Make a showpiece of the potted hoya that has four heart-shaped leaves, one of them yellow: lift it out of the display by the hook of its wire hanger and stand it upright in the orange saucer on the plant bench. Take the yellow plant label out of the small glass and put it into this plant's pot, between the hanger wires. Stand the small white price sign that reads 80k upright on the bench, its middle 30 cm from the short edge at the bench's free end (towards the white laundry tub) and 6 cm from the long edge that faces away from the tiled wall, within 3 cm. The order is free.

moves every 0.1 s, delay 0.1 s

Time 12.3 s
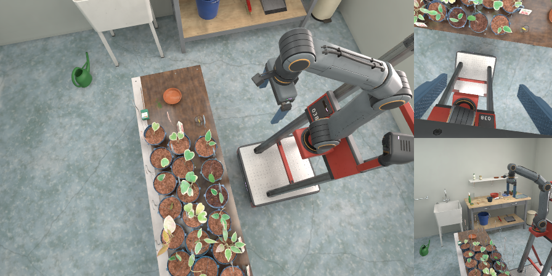C572 R554692340500600500477500597128e646673344

hold
R498503498500500501500
R495507495501501502491
R489513490503502504500
R482521484504503506491
R475528477505503510500
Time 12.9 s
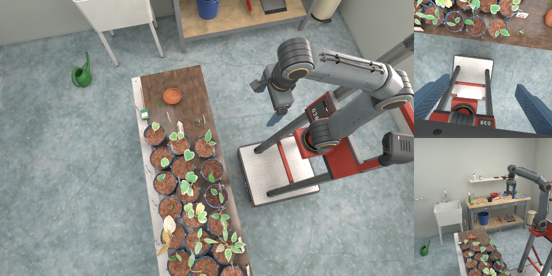C572 R552695338497600502479498598119e647673345

R467533470505503513491
R463533465504502514500
R461532461503501515492
R462529458501501516500
R463527456500500516492
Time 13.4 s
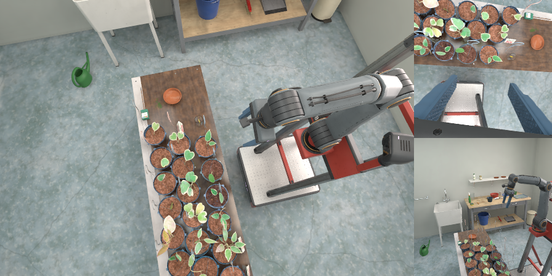C572 R533713319474596511486484598093e648673346

R463525453498499515500
R465522450496498515493
R467520448495497514500
R469519446495496514493
R471518444494495513500
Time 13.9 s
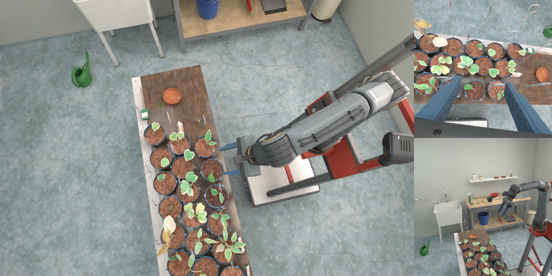C572 R517725296452587508488485598078e642673343

R474516443493495512494
R476518443492495511500
R478520445492495510496
R478524451492495508500
R478528458493496506500
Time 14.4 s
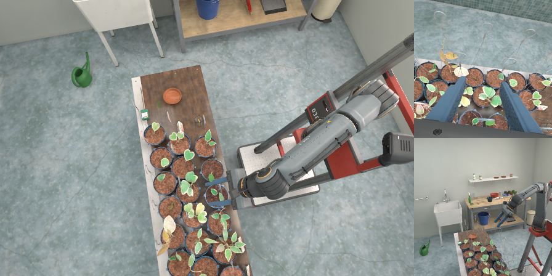C572 R503736264435575492482494598061e633674336

R479531469495497504500
R481533478497497503500
R484528487498498502500
R489519493
R494509498
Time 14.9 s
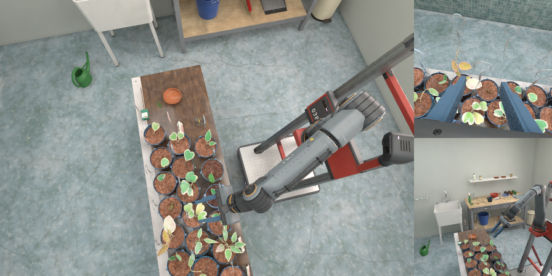C572 R493751251431571485478499598061e623677327

hold
hold
R500500500
R500501500500500500493
R497504500
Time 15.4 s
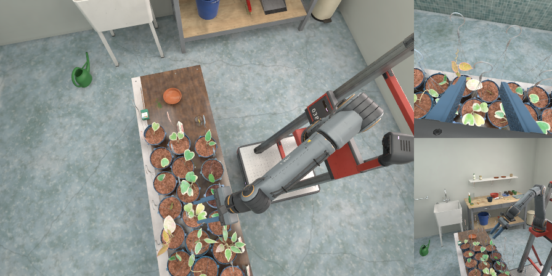C572 R492753250431571485478500598061e621677326

R494508498500500500478
R487517496
R481526494500500500469
R477531493
R479529493499499500497
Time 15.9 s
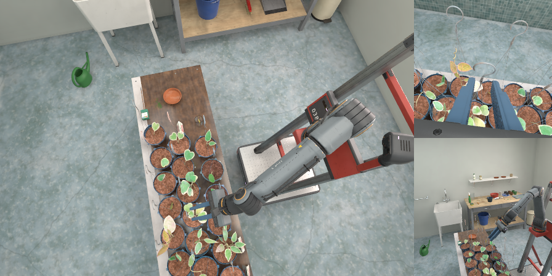C572 R486762248431571485478500598029e616679323

R483523495
R487516497500500501500
R492508498
hold
R499500501
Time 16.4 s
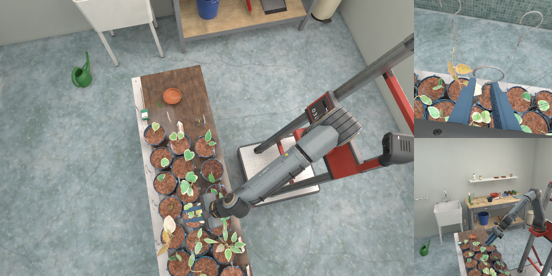C572 R479771246431571484478500597026e607683317

R500500500500500500474
hold
hold
hold
hold
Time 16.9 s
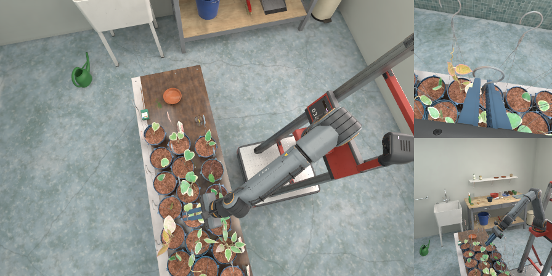C572 R479771246431571484478500597003e607684317

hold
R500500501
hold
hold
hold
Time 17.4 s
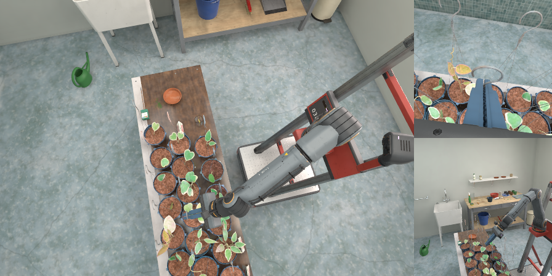C572 R479771246431571484478500597002e607683317

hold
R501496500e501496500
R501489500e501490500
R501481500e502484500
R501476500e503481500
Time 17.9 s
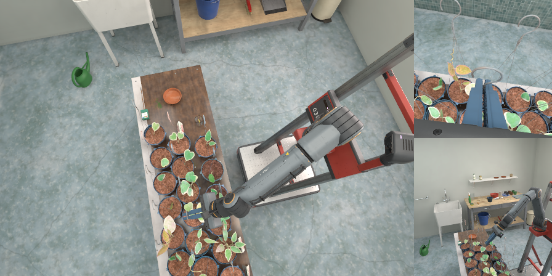C572 R479768246431571484478500597003e607682317

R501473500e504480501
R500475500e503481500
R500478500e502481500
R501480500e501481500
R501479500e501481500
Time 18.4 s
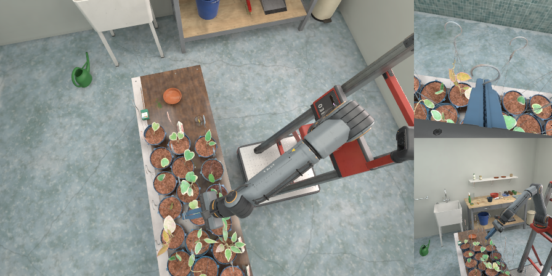C572 R479755246430570484478499597001e609672317

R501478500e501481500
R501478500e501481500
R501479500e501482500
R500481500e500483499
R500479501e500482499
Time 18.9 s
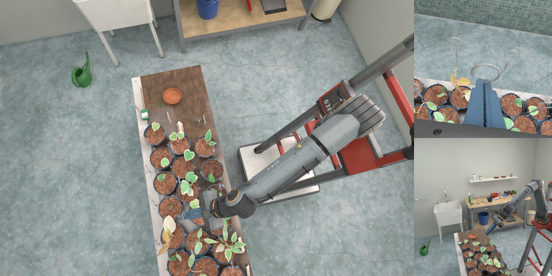C572 R479744246430570484478500597001e610661317

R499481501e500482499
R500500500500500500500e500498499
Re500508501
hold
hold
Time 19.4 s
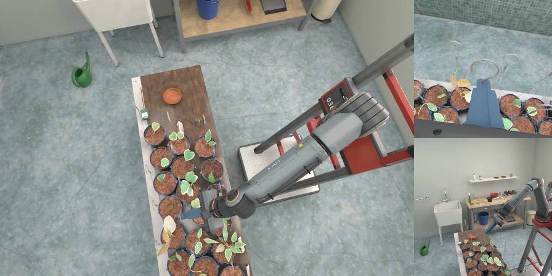C572 R479742246430570484478499597000e610658316

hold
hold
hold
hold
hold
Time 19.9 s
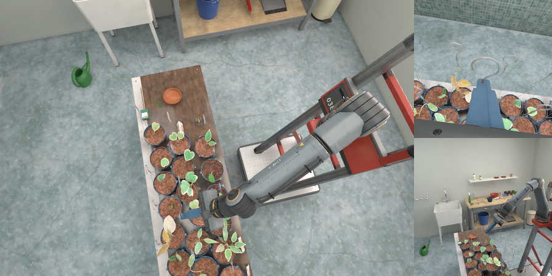C572 R479741246430570484478500597000e610658317

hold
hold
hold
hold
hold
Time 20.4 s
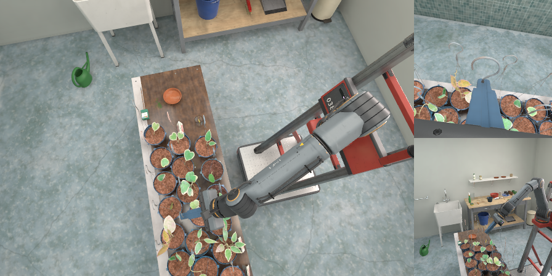C572 R479741246430570484478500597000e610658317

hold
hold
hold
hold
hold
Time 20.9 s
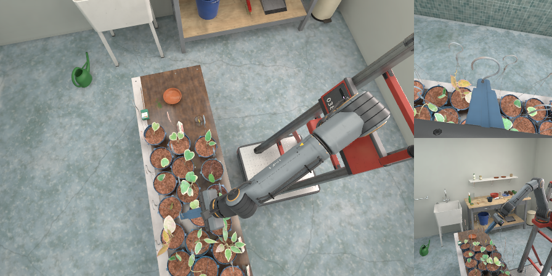C572 R479741246430570484478500597000e610658317

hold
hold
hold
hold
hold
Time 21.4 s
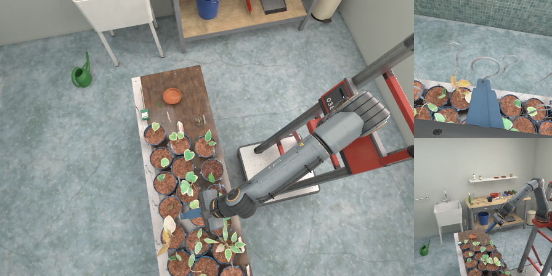C572 R479741246430570484478500597000e610658317

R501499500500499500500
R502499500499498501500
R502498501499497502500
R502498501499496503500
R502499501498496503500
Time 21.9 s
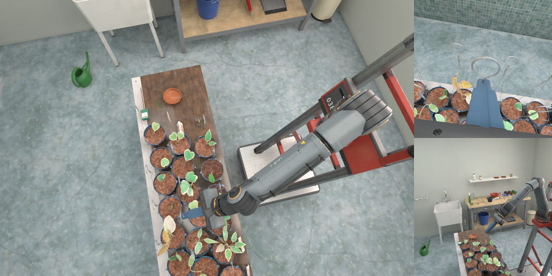C572 R480741246429568481474500597000e611657318

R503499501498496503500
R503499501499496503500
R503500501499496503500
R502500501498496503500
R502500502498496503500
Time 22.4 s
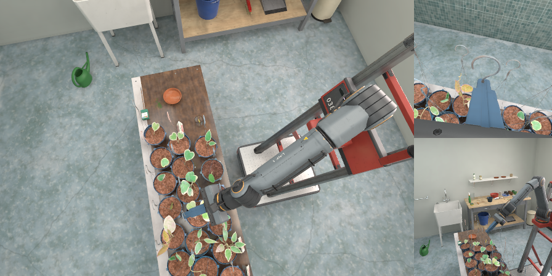C572 R481741247427562473467501594000e613655321

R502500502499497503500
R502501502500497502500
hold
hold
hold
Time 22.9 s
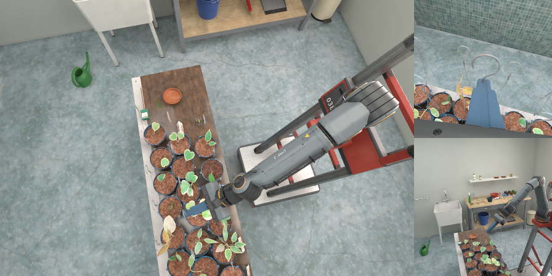C572 R481741248426559469462501593000e615654323

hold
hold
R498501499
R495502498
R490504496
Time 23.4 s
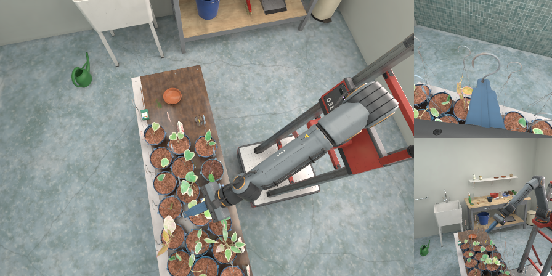C572 R481741247426559469462501593000e614654322

R486505495
R484508494
R486512495
R492517496
R496521498
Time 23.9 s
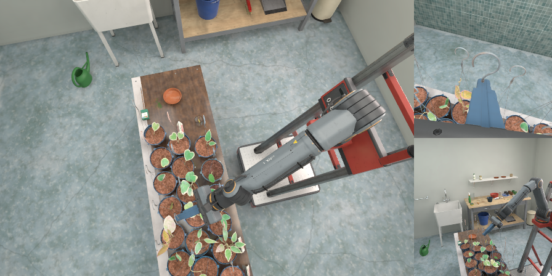C572 R474746244426559469463501593000e608658319

R500524500
R500524500499500500500
R501523501
R501520500500500500500
R501514501
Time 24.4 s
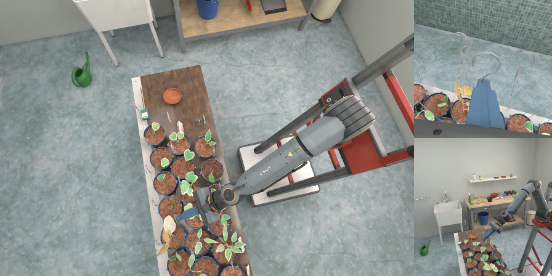C572 R473758244426559469462502593000e603661316

R501509500
R501505501
hold
hold
hold
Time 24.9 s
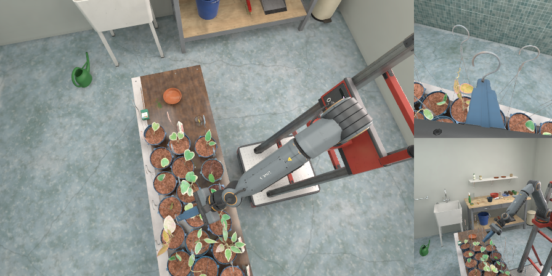C572 R473762244426559469462502593000e601663315

hold
hold
hold
R501500501
hold
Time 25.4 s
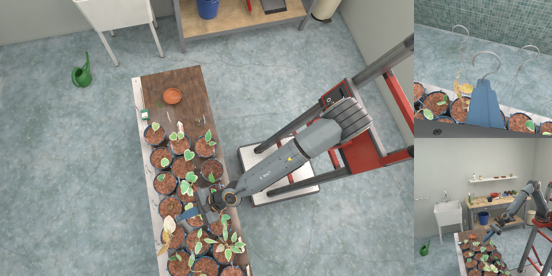C572 R473762244426559469462502593000e601663315

hold
hold
R499502501500501500500
R496503501500503500500
R494505501500504500500
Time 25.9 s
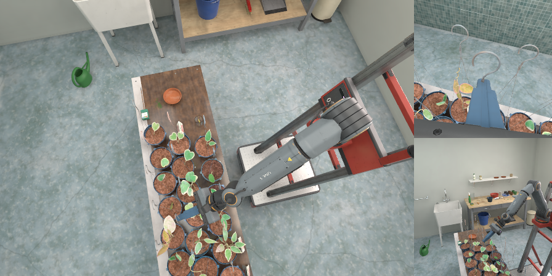C572 R473762244425559470464502593000e601663315

R493506501500505500500
R492508501500505500500
R493509501500505500500
R495510501
R498510501500502500500
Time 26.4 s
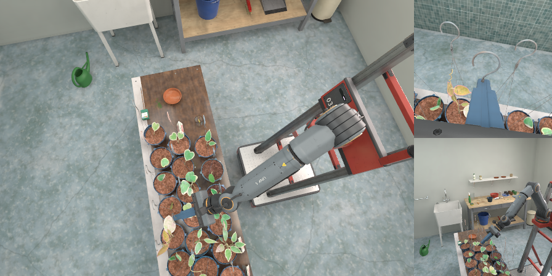C572 R469766245423559476471502596000e598666312

R499508501
R501505500
R503503501501500499500
R506501502501500498500
R510501503501501497500
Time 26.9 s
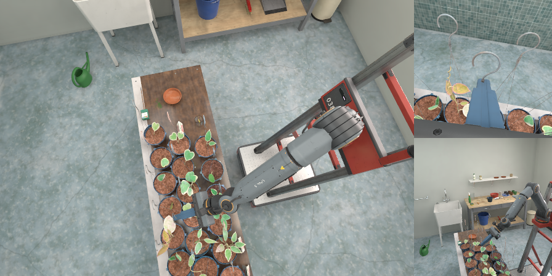C572 R469769245423559477473501596000e596667310

R513501504501501496500
R516502504502501495500
R517502505502501494500
R517502504502501494500
R517503504502501495500
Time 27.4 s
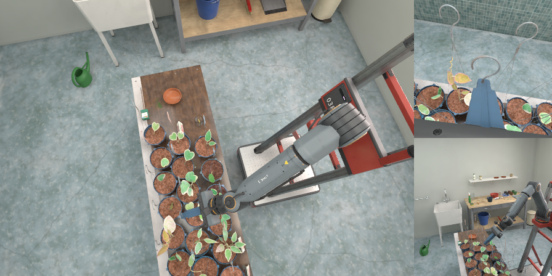C572 R475769247426564480474501597000e600665311

R517503504502501495500
R516503504502501495500
R512503504502501495500
R508503502
R504502502
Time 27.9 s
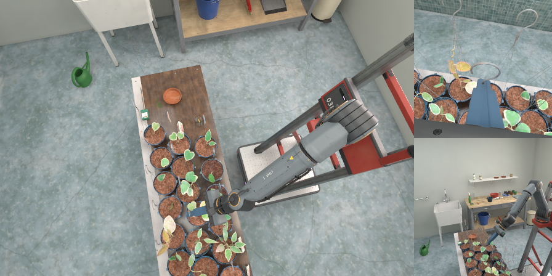C572 R483770248431570483476500597000e604662313

R502502501
hold
hold
R500503500501500498536
hold
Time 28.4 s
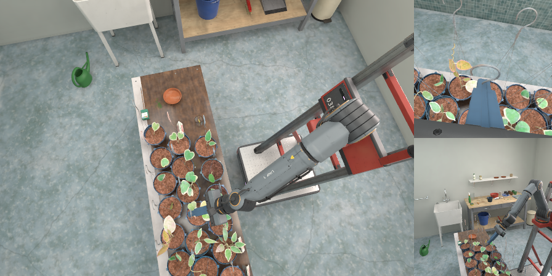C572 R484770249431570483476500597000e605661313

R500503501500500499500
hold
hold
hold
hold
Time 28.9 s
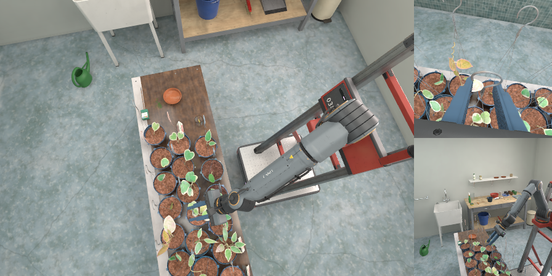C572 R484770249432571483476500597036e604662313

hold
hold
hold
hold
hold
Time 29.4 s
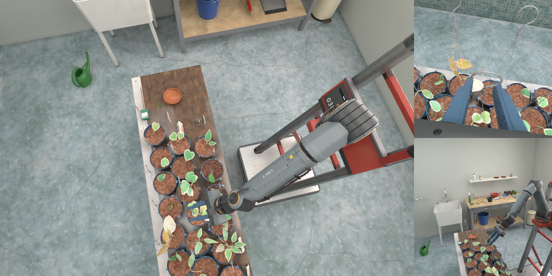C572 R484770249432571483476500597036e604662313

R499502499500499500495
R498505499
R498506500500499501493
R499506500500499501495
hold
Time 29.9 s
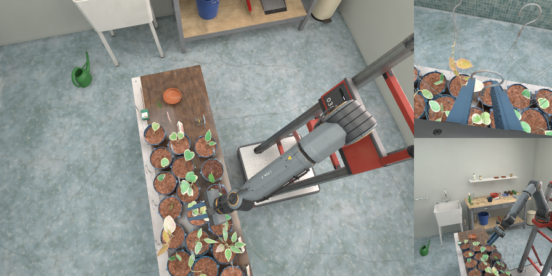C572 R483772249432571482475500597029e603662313

hold
hold
R500500500500500500493
hold
R500500500500500500493
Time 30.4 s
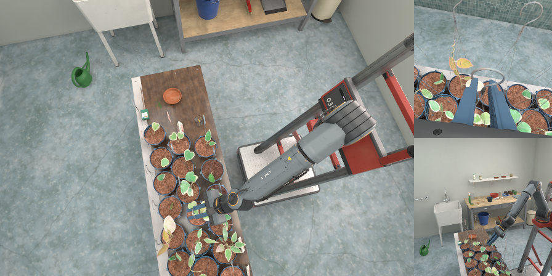C572 R483773249432571482474500597019e603663312

hold
R500500500500500500496
hold
R500500500500500500497
hold
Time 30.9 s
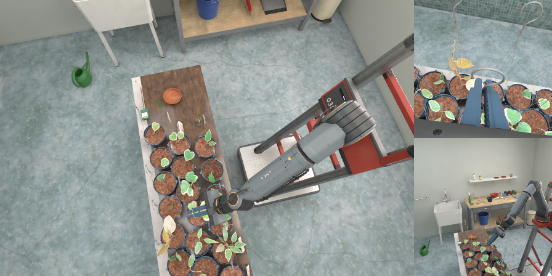C572 R483773248432571482474500597003e603663312

hold
hold
hold
hold
R499496500
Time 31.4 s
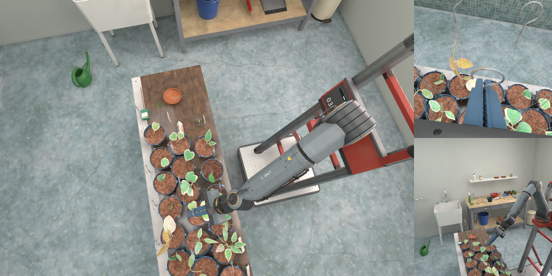C572 R483773248432571482474500597002e603663312

R498491500
R497483500
R497476499
R498469499
R498465500
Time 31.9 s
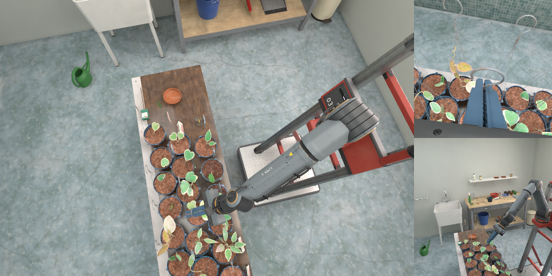C572 R482765248432571482474500597002e605661314

R499463500
R499464500
R500467500
R499471500
R500479500
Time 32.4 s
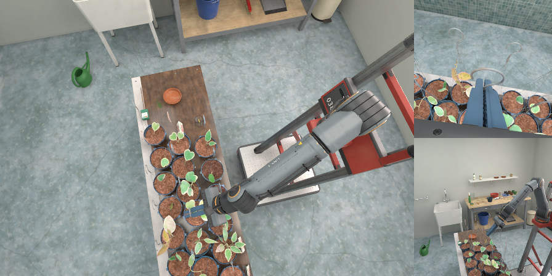C572 R482748248432571482474500597002e610657318

R500487500
R500495500
hold
R500499500
hold
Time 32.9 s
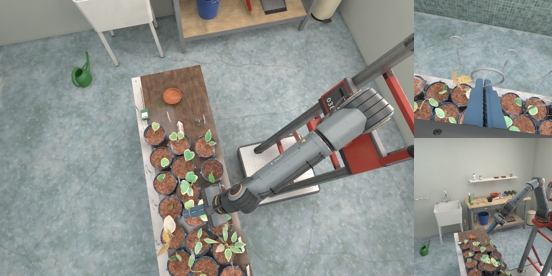C572 R482743248431570482474500597002e612656319

R500498500
R500493500
R501485501
R501472501
R502460501
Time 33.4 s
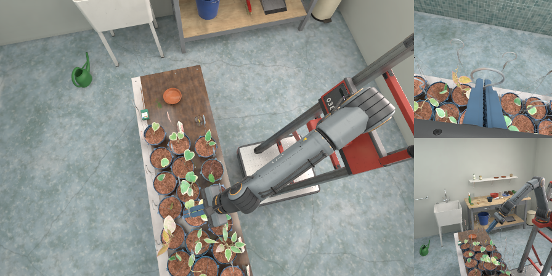C572 R482739248432571482474500597002e612656319

R503450501
R502444501500499500500
R502443501
R502442501
R503441501
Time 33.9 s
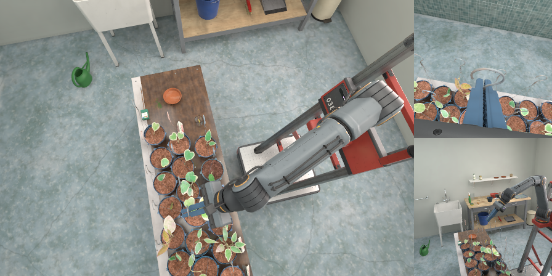C572 R483711249433572482474500596002e617653323

R502442501499499501500
R502443501
R503443502
R505443503
R508443504499500502500
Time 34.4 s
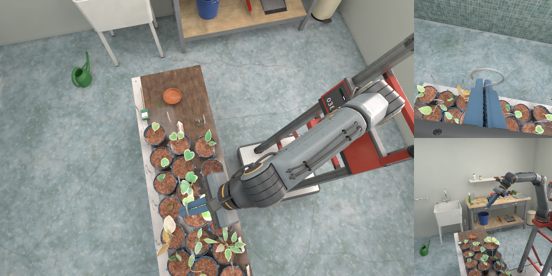C572 R485680249433572481472500596002e618653323

R511444506
R515443509498500503500
R517446511498499504500
R520446512498499504500
R520447512498500504500
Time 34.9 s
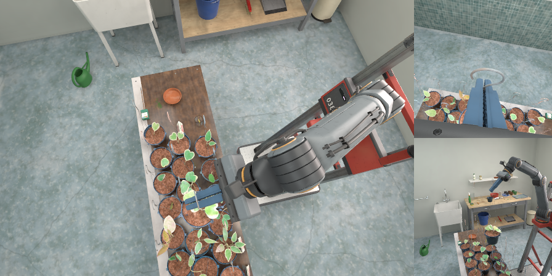C572 R492651254430568478472501596002e618653323

R519449512498500503500
R518452515498500503500
R514459520499500503500
R507472532500501503500
R500485543
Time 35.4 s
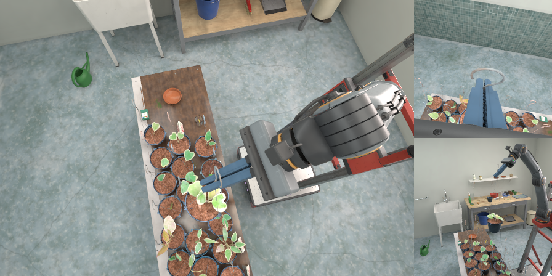C572 R502627263427565477471502596002e617653323

R496494553
R495499556501500501500
R494500557502501501500
R494500557
R494501556502501500500
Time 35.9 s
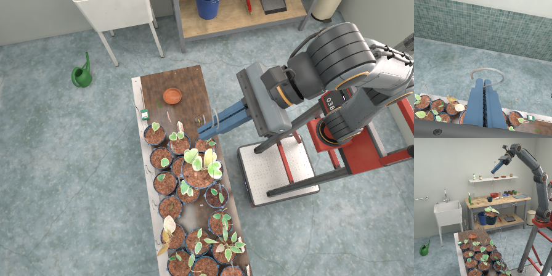C572 R499625291426563478472501596002e626648336

R494500558
R494500558502501501500
R493501556
R493501556502502501500
R494500557
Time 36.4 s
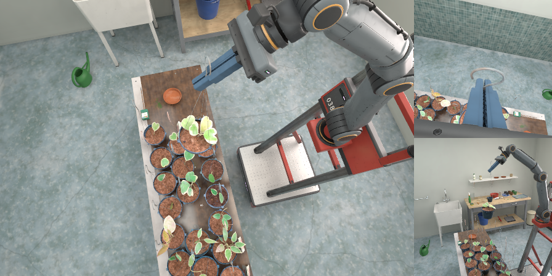C572 R495625322425563479472499596002e630647344

R494500557
R493501557502501500500
R492501557502501501500
R493500557
R493501557501501501500
